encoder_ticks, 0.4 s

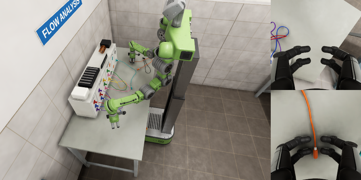R joints 37 -4 44 46 148 104 17, 422 -450 -1, 0 0 -100, -7 100 0, 22, tips 18 -19 131, 18 19 131, -18 19 130, -18 -19 130. L joints 46 -15 75 51 122 145 10, 374 497 193, 0 -1 -100, -40 92 -1, 26, tips 18 21 131, 18 -21 130, -18 -21 131, -18 21 131. Torso joints 847. Base. Camera 125 1012 1284, 11 -62 -78, -98 -18 0
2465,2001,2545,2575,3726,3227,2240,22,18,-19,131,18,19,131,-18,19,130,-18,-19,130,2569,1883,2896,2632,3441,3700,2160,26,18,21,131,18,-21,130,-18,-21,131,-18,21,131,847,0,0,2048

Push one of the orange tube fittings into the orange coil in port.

2465,2001,2544,2575,3727,3226,2240,10,18,-15,131,18,11,131,-18,11,130,-18,-11,130,2569,1883,2896,2632,3441,3700,2160,26,18,21,131,18,-21,130,-18,-21,131,-18,21,131,847,0,0,2048
